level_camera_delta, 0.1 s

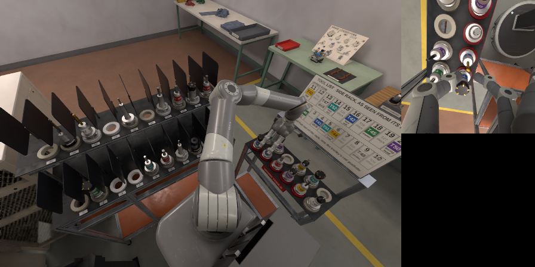R 461 803 576, 0 100 -1, -77 0 -63, 23, tips 0 -24 176, 30 125 157, 0 22 178, -30 125 157. Base. Head -40 52. Camera 1842, 0 79 62, 100 0 0

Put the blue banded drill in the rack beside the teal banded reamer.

R500504500500500500499t500500500i500500499m500500501r500500500 B500500500
